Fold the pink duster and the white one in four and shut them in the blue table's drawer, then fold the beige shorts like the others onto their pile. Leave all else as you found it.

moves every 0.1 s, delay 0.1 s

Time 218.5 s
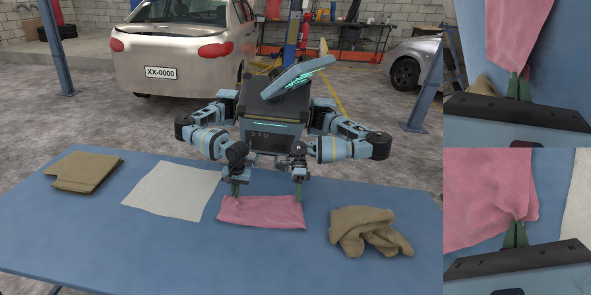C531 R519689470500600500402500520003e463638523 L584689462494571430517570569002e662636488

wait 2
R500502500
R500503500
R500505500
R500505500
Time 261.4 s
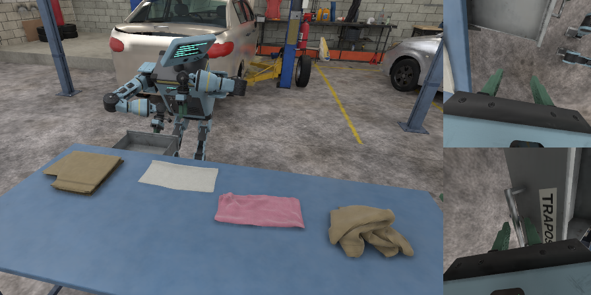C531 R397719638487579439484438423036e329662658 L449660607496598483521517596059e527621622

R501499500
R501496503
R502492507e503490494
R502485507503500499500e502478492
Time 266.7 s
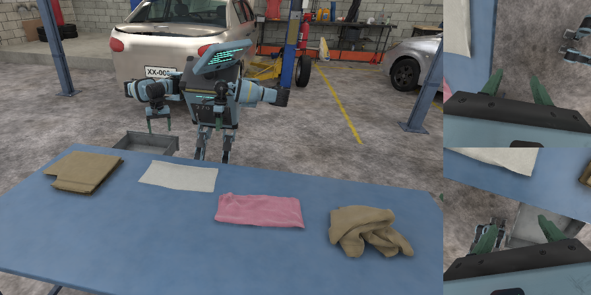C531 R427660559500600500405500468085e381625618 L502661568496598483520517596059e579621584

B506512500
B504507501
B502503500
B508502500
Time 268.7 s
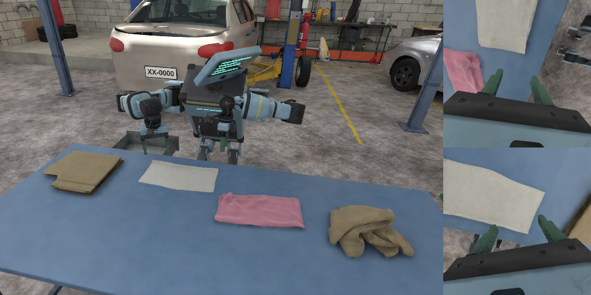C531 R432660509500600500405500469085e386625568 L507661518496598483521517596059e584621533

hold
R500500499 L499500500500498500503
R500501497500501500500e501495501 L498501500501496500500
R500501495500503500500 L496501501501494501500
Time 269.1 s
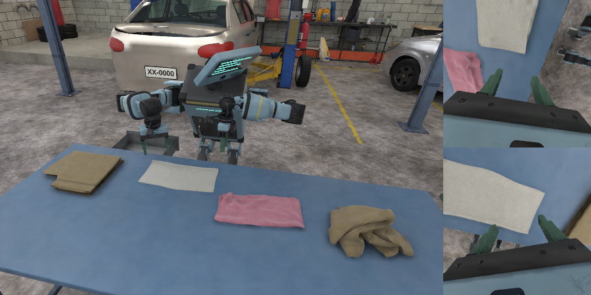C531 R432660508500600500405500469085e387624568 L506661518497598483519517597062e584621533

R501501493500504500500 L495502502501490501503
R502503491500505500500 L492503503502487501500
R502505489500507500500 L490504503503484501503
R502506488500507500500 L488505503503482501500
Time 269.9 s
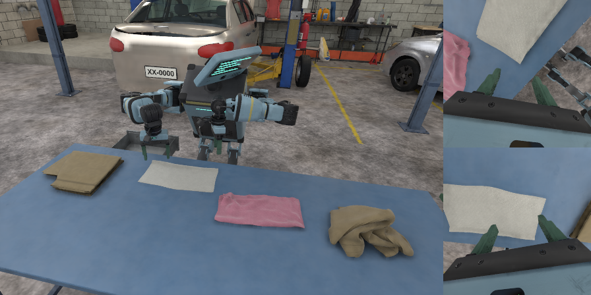C531 R434664500500600501401500486085e394625563 L497664520498599489476511596072e574621530

R507509490500507500500 L484507504503481501503
R508509491500507500500 L483507504503481502500
R508509492500507500500 L483507503502482502500
R509510494500507500500 L482508504502482501500
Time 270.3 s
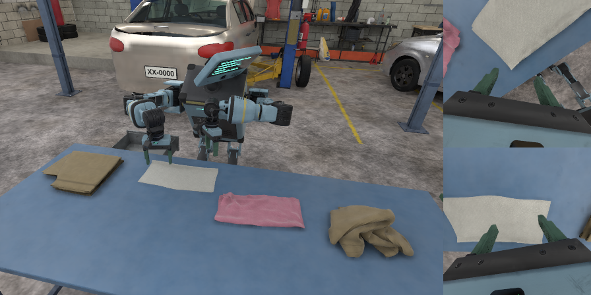C531 R438668496500600500400500497085e398627561 L490667521499600493449506586076e567621529

R509510494500507500500 L481508503502482500504
R511511494499507500500 L479508502502482500500e479499500
R514512494499507500500 L478508501501482500500e478497501
R516514494500506501500 L477508502501482500500
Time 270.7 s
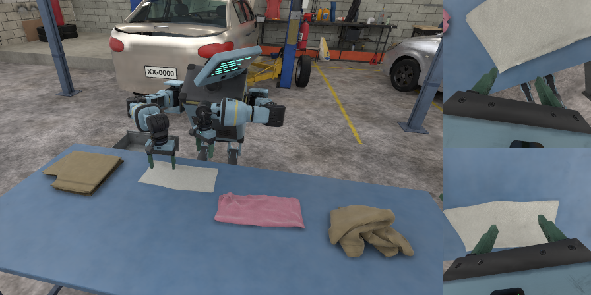C531 R442673494501600500400501507085e402629558 L482671522500600495428503569080e557621528

R515515494500506501500 L476510502502482501504
R515517495500507500500 L475512501502482501500
R513516495500507499500 L475513501502482500500
R510517497500504500500 L475515502501482500500
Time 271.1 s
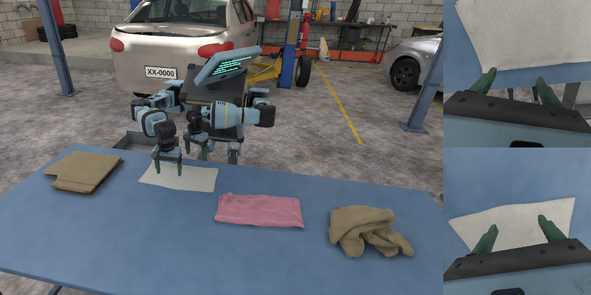C531 R449679492500600500402500517085e408632556 L471675522500600498412501547084e547623528

R507517498 L476518503501483500500
R505515499500501500500 L480521503501486501500
R503513500 L484523502500490501500
R502509500 L489520501500493500500
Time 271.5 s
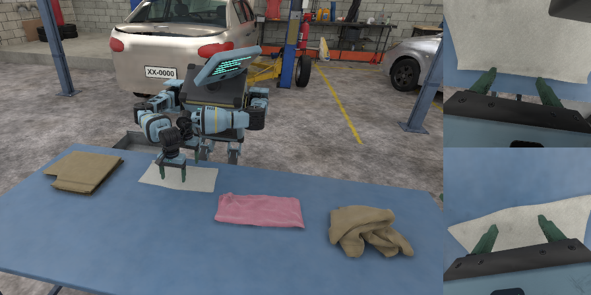C531 R452686491500600500402500520085e409635555 L463682522500600500404500527084e539627529

R501506500 L493514501500496500500e491503502
R500505500 L497508501e496499501
R500505500 L499506500e499501500
R500507501 L500507500e500506499
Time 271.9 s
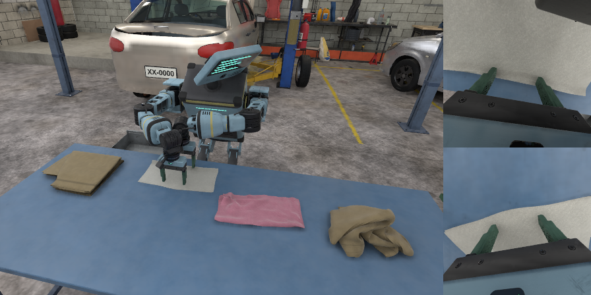C531 R452690491500600500402500520085e409637555 L459689523500600500402500520084e536630529

R500505499 L500506500
R500508500 L501507500
R500505500 L500505500
L500503500
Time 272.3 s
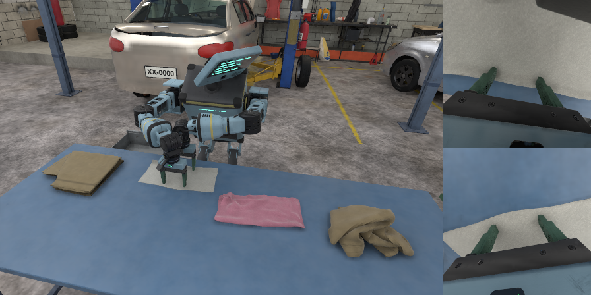C531 R452692491500600500402500520085e409638555 L459692522500600500402500520084e536632529

R500503500 L500502500
hold
hold
R500503500500500500495 L500502500500500500497
hold
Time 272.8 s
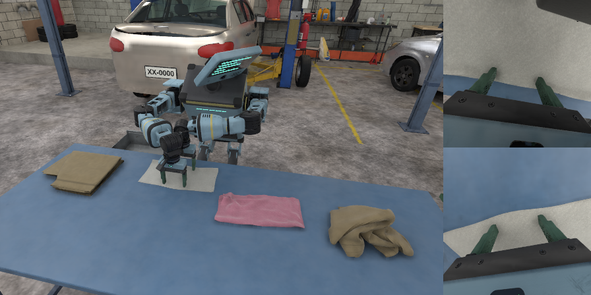C531 R452692491500600500402500520084e409638555 L459692522500600500402500520084e536632529

hold
hold
R500503500500500500496 L500502500500500500495
hold
hold
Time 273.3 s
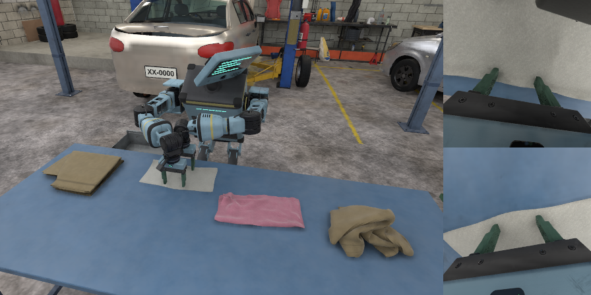C531 R453692491500600500402500521076e409638555 L459692522500600500402500520076e536632529

hold
R500503500500500500496 L500502500500500499497
L500502500500500499497
hold
L500502499501500500500
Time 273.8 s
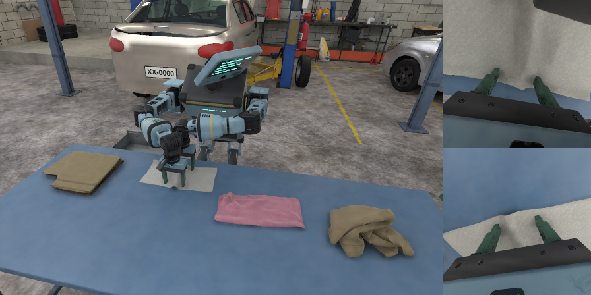C531 R453692491500600500402500521073e409638555 L459692523500600499402500520073e536631529

R500503500500500500495 L500502499501500500495
hold
hold
hold
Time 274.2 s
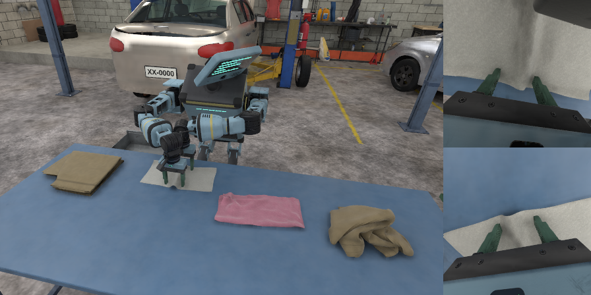C531 R453692491500600499402500521068e409638555 L459692522500600500402500520068e536632529

R500503500501500500496 L500502500500500500496
hold
hold
hold
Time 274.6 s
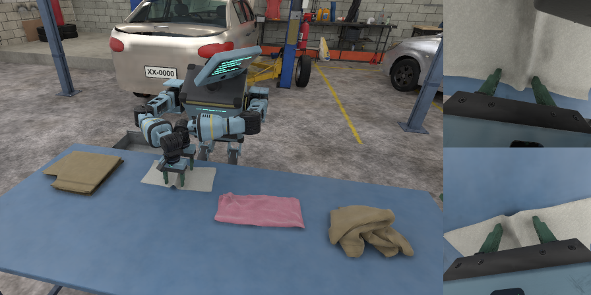C531 R453692491500600500402500521064e409638555 L459692522500600500402500520064e536632529

R499503500500500500496 L501502500500500500496
hold
L500502500
hold
R500503500500500500496 L500502500500500499496
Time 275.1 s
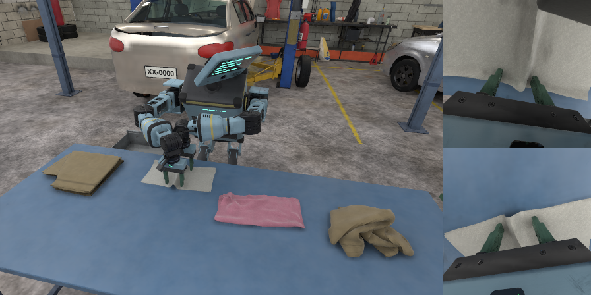C531 R453692491500600500402500521060e409638555 L459692522500600500402500520060e536632529

hold
hold
hold
R500503500500500500496 L500502500500500500496
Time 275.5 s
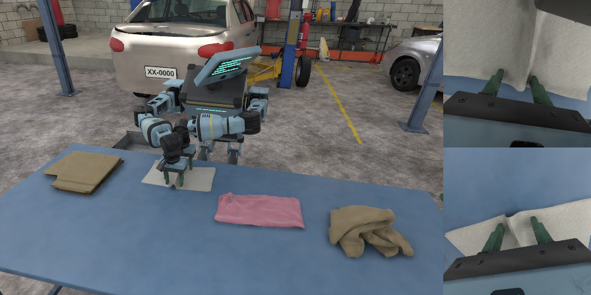C531 R453692491500600500402500521056e409638555 L459692522500600500402500520056e536632529

hold
hold
hold
R500503500500500500496 L500502499501500500496
hold
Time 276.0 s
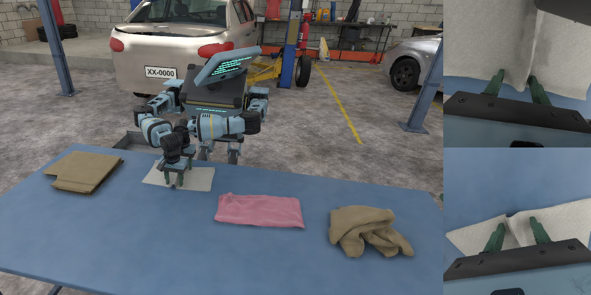C531 R453692491500600500402500521048e409638555 L459692523500600500402500520049e536632529

hold
hold
R499503499501500500495 L500502500500500500496
hold
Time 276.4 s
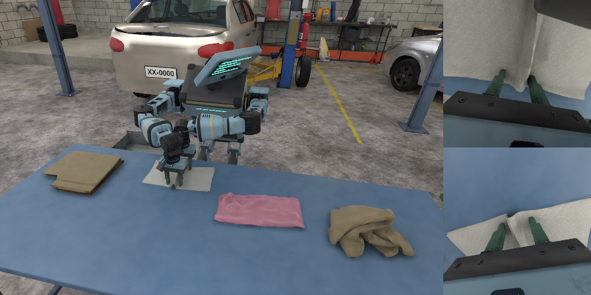C531 R453692491500600500402500521044e409638555 L459692522500600500402500520045e536632529

R500503500
hold
R500503500500500500497 L501502500500500499496
hold
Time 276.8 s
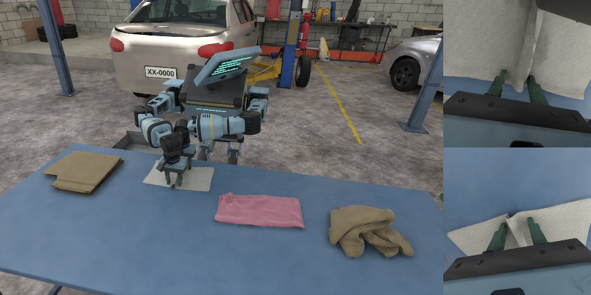C531 R453692491500600500402500521041e409638555 L459692522500600500402500520041e536632529

L500502500
hold
R500503500500500500495 L500502500500501500495
hold
hold
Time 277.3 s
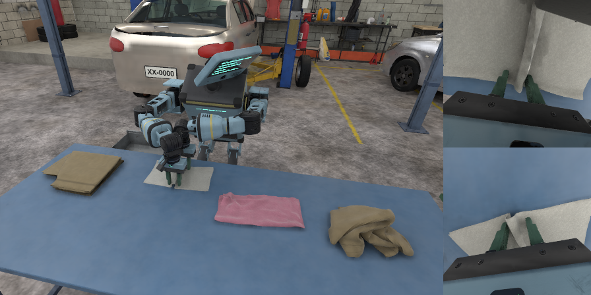C531 R453692491500600500402500521036e409638555 L459692522500600500402500520036e536632529

hold
R500503500500500500496 L500502500500500500497
hold
hold
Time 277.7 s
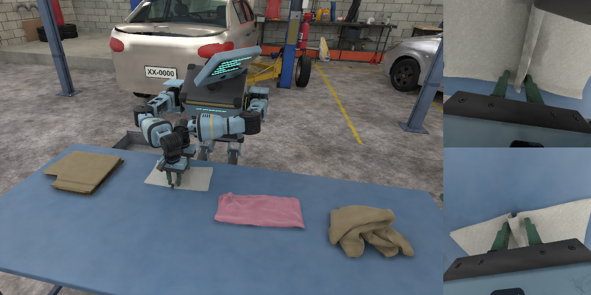C531 R453692491500600500402500521032e409638555 L459692523500600499402500520033e536632529

hold
R499503500500500500496 L500502500501500500495
hold
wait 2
R500503500500500500496 L500502499500500499496
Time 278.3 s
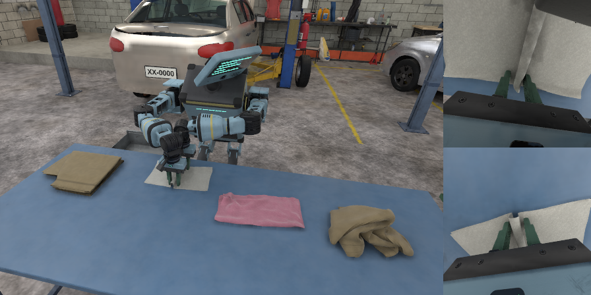C531 R453692491500600500402500521028e409638555 L459692523500600500402500520028e536632529

hold
L500502500500500500500
hold
R500503500501500500496 L501502500500500500496
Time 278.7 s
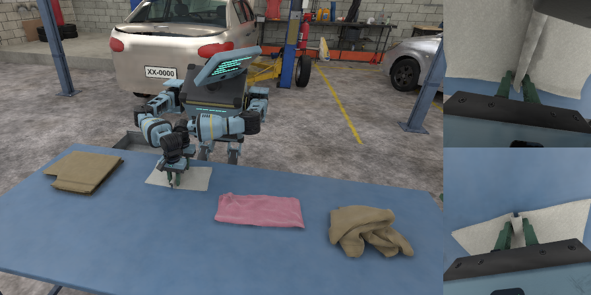C531 R453692491500600499402500521024e409638555 L459692522500600500402500520024e536632529

hold
hold
hold
R500503500500500500495 L500502500500500500496
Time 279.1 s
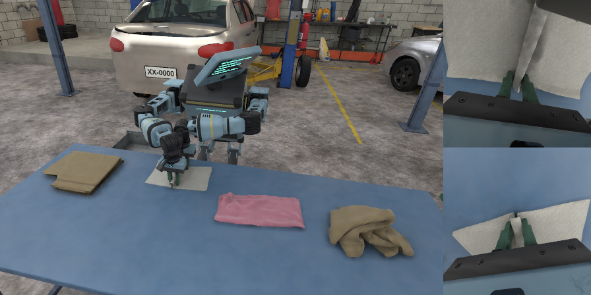C531 R453692491500600500402500521021e409638555 L459692523500600500402500520020e536632529

hold
hold
hold
R499503500500500500496 L500502499500500500495
hold
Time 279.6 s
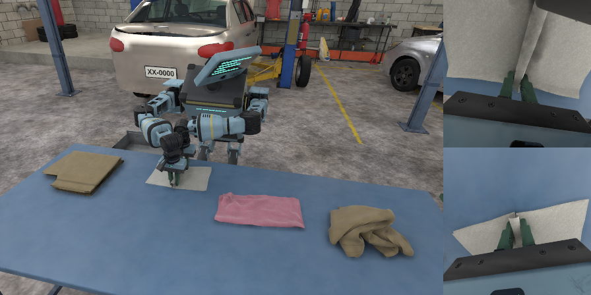C531 R453692491500600500402500521013e409638555 L459692522500600499402500520012e536632529

hold
R500503499
R500503499500500500493 L500502500501500499494
R500503500500500500493 L500502500501500499494
R500503500500500500495
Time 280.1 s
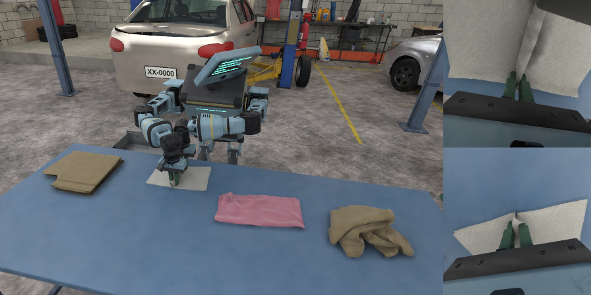C531 R453692491500600500402500521011e409638555 L459692522500600500402500520008e536632529

R500503500500500500495
R500503500500500500495
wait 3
R500501500 L500500500
R500499500 L501498500
R500494499 L501493500
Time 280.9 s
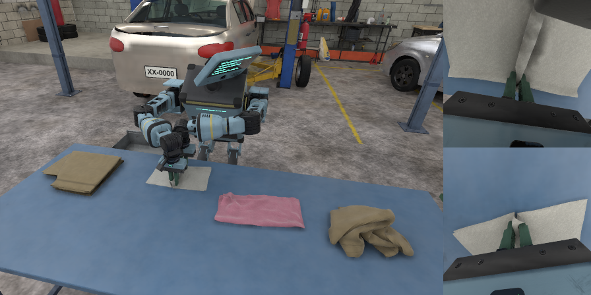C531 R453691491500600500402500521010e409638555 L459691522500600500402500520008e536632529

R500488499 L500488500
R500483500 L500483500
R500480500 L500481500
R500479500e502493500 L500479500e501486502
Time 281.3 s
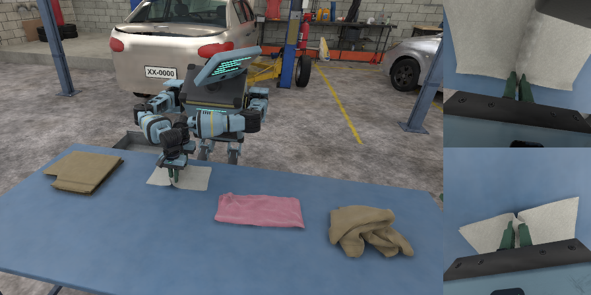C531 R453685491500600500402500521010e409635555 L459685522500600500402500520008e536629529

R500478500e503487500 L500478500
R500478500 L500477500
R500478500 L500478501
R500478500 L500478500
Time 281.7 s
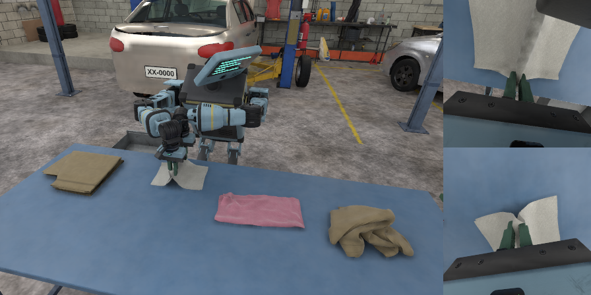C531 R453675491500600500402500521010e410630556 L459675522500600500402500520008e536623530

R500477499 L499478500
R500477499 L500478500
R500478500 L500477500
R500477500 L500477500
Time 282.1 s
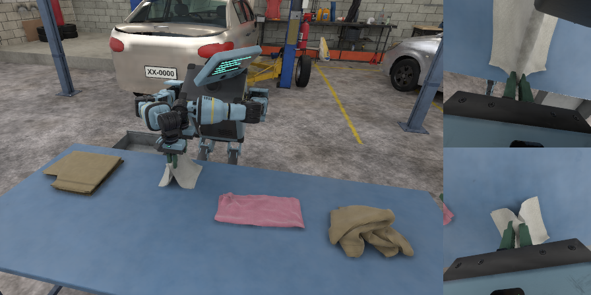C531 R453666491500600500402500521010e412626556 L459666522500600500402500520008e535620531

R500478500 L500478501
R500479500 L500479501e499488505
R500480502 L500480502e499486506
R500480507 L500481507
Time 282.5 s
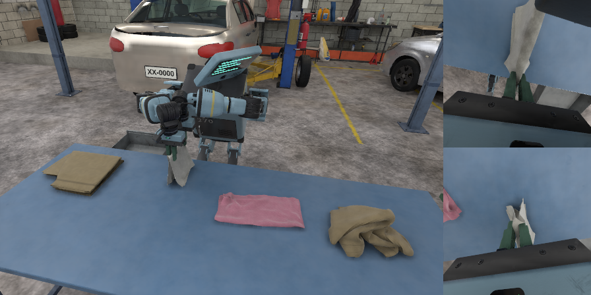C531 R453657491500600500402500521010e414621556 L459657523500600500402500520008e535615533

R501481512 L501481512
R501485517 L502485517
R502489519e486489508 L502489518
R501494519e484489510 L501494519
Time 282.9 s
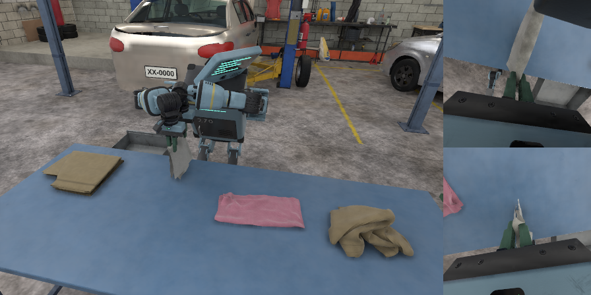C531 R453650497500600499402500521010e411617558 L459650528500600500402500520008e534610535

R501497519e485490509 L501496519
R501498520e485495508 L501498520
R502498521 L501499521
R501499522 L501499522
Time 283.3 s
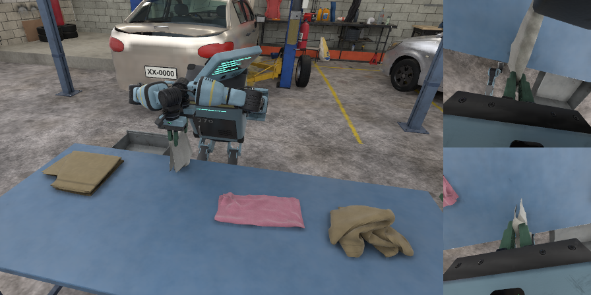C531 R453648507500600499402500521010e403613563 L459648538500600500402500520008e535608536

R501499522 L502499522
R501499519 L501499519
R501500515501500500500 L501499516
R501500511 L501500511
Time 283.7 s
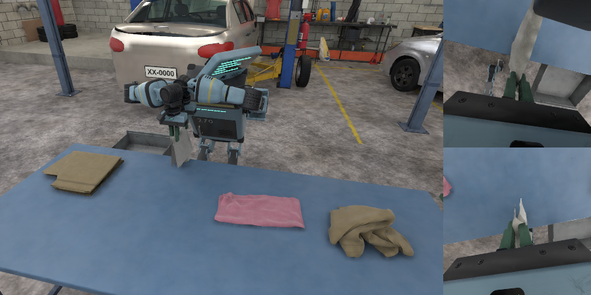C531 R453648515500600499402500521010e398613565 L459648546500600500402500520008e535607536

R501500507 L501500507
hold
hold
hold
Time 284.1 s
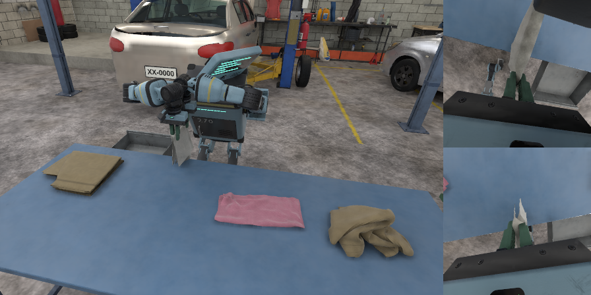C531 R453648517500600500402500521010e396613566 L459648548500600500402500520008e535606537

R500500500
hold
hold
hold
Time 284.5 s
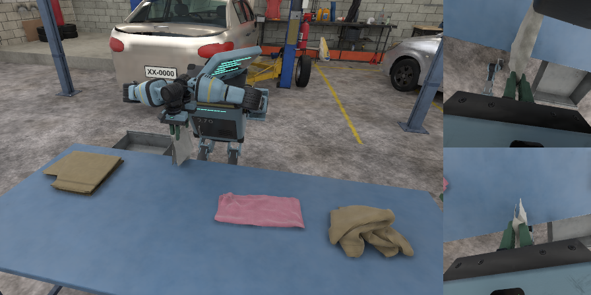C531 R453648517500600500402500521010e396613566 L459648548500600500402500520008e535606537

B496499500
B487496500
B474493501
B460489501
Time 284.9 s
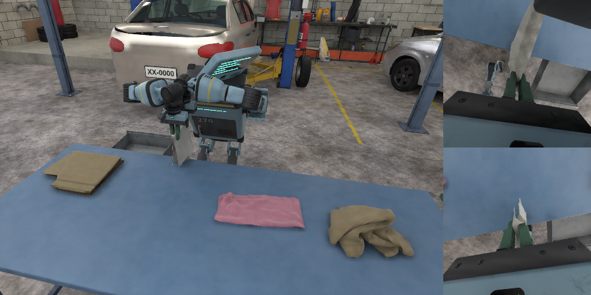C531 R453648522500600501402500520010e396613571 L459648553500600501402500520008e534606542

L500498504 B450486501
B444484501
B442484502
B444485502
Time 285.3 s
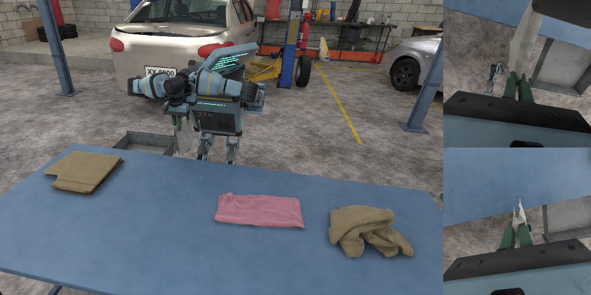C531 R452648544500600500402500520010e395613589 L458648575500600501402500519008e533606560

B449486501
B457488501
B468491501
L500501497500500500500 B481495501
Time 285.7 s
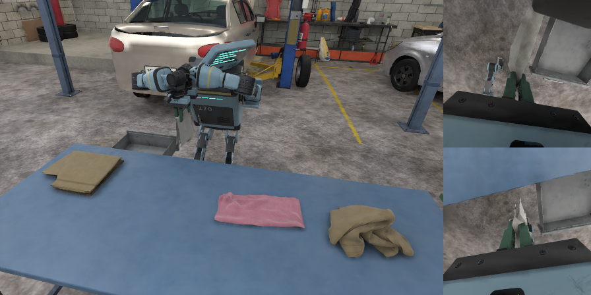C531 R451648567500600500402500520010e393613615 L457648598500600500402500519008e532606587

B494498500
B501497500
B502494500
B500489500
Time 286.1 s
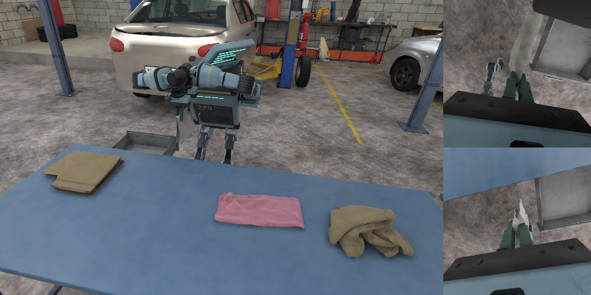C531 R450648568500600500402500520010e392613616 L456648598500600500402500519008e531606588

B498485500
L499500502 B498482500
B498478500
B499475500
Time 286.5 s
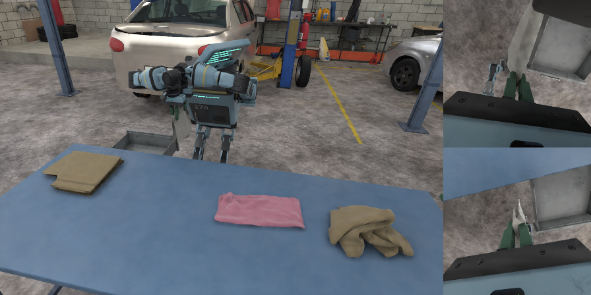C531 R442648570500600500402500520010e385613618 L448648601500600500402500519008e523606590

B499473500
B498470500
B498468500
B498465500
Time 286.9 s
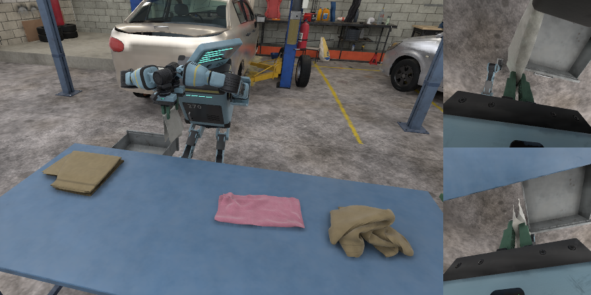C531 R430648573500600500402500520010e372613622 L436648604500600500402500519008e511606593

B499464500
B499463500
B498462500
B498461500
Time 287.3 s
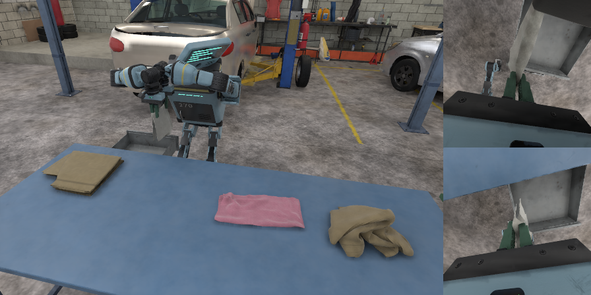C531 R414648577500600500402500520010e357613625 L420648608500600500402500519008e495606597

B498462500
B498462500
B498463500
B499464501
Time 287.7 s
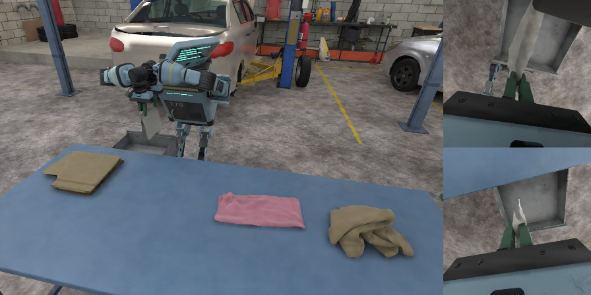C531 R398648581500600500402500520010e341613629 L404648612500600500402500519008e479606601

B499465500
B499467500
B498470500
B498473500
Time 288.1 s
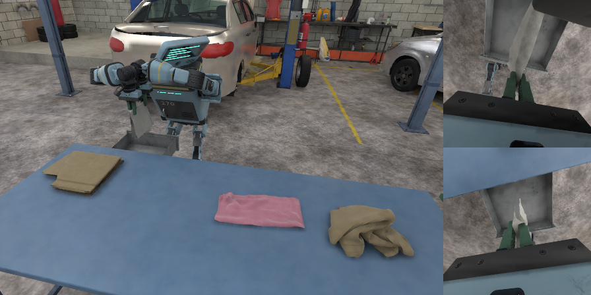C531 R384648585500600500402500520010e327613633 L390648616500600500402500519008e465606605

B499475500
B499478500
B499482500
B500485500
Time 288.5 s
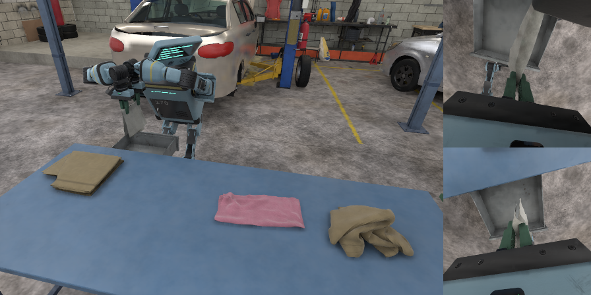C531 R374648587500600500402500520010e317613635 L380648618500600500402500519008e456606607

B500489500
B500493500
hold
hold
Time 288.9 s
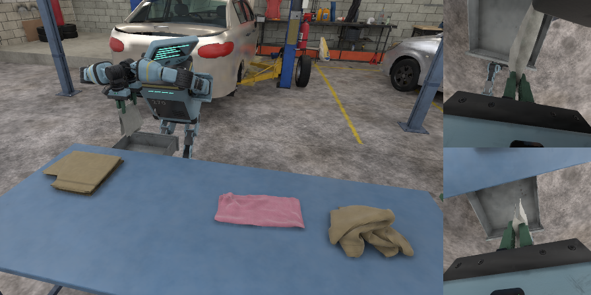C531 R371648588500600500402500520010e314613636 L377648619500600500402500519008e453606608

hold
hold
hold
hold
